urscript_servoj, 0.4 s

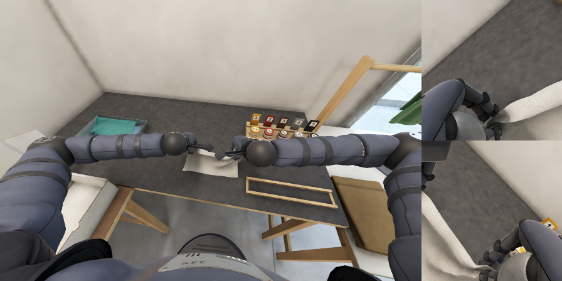R joints 81 38 -100 129 -148 79 -90, 460 -65 955, 8 3 -100, 98 18 9, 0, tips 15 36 125, 24 50 125, 8 51 126, -10 43 56, -22 42 51. L joints 67 43 -87 123 29 -82 82, 489 122 921, 4 1 -100, -100 2 -4, 0, tips 16 -42 122, 24 -55 124, 6 -55 124, -10 -43 56, -22 -42 51. Torso joints 729. Base. Head 5 50. Camera 127 7 1437, 64 6 -76, 9 -100 0
servoj([1.4165, 0.6576, -1.7438, 2.2483, -2.5775, 1.3765, -1.5715]) # right
rq_move(255) # right
set_thumb([0.015, 0.036, 0.125]) # right
set_index([0.024, 0.050, 0.125]) # right
set_middle([0.008, 0.051, 0.126]) # right
set_ring([-0.010, 0.043, 0.056]) # right
set_little([-0.022, 0.042, 0.051]) # right
servoj([1.1614, 0.7566, -1.5249, 2.1480, 0.5105, -1.4299, 1.4302]) # left
rq_move(255) # left
set_thumb([0.016, -0.042, 0.122]) # left
set_index([0.024, -0.055, 0.124]) # left
set_middle([0.006, -0.055, 0.124]) # left
set_ring([-0.010, -0.043, 0.056]) # left
set_little([-0.022, -0.042, 0.051]) # left
set_torso([0.729])
set_base([0.000, 0.000, 0.0000])
set_head([0.0862, 0.8711])

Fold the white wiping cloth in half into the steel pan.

servoj([1.4646, 0.6581, -1.7101, 2.2455, -2.5342, 1.3234, -1.6373]) # right
set_thumb([0.017, 0.059, 0.116]) # right
set_index([0.020, 0.037, 0.121]) # right
set_middle([0.005, 0.040, 0.120]) # right
set_little([-0.021, 0.042, 0.051]) # right
servoj([1.2220, 0.7488, -1.4895, 2.1472, 0.5746, -1.5227, 1.4700]) # left
set_thumb([0.017, -0.053, 0.117]) # left
set_index([0.022, -0.048, 0.122]) # left
set_middle([0.006, -0.049, 0.121]) # left
set_base([0.000, 0.000, -0.0002])
set_head([0.0880, 0.8716])
